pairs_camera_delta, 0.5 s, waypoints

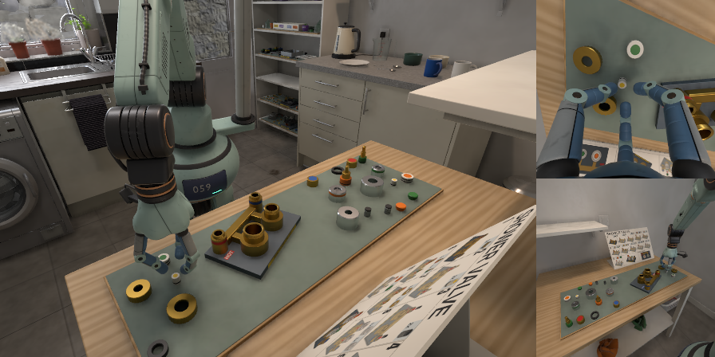R -167 150 553, 3 85 52, 89 -26 38, 28, tips 0 -22 147, 19 11 147, -19 11 147. Base. Camera 469, -2 -86 -51

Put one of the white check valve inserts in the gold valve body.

position x=-4 y=+7 z=-1 rotation rx=-0.2 ry=-0.1 rz=+0.1 grip=-1 index index_x=+0 index_y=+0 index_z=+0 middle middle_x=+0 middle_y=+0 middle_z=+0 | base forward=+0 left=+0 turn_left=+0.0
